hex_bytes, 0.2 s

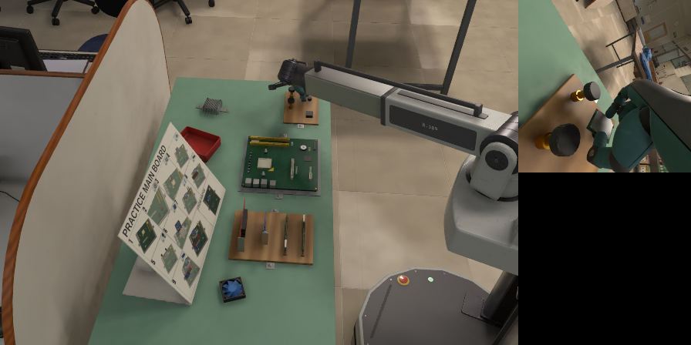R 174 1193 1603, 39 92 3, 9 -7 99, 7, tips 18 27 104, 18 67 105, 7 32 70, -8 29 64, -17 31 56. Base. Camera 1228, 0 71 71, 100 0 0

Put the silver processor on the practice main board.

7A06D57C77E1973666FFF7F38067F5800800800800800800800800800800800800800800800
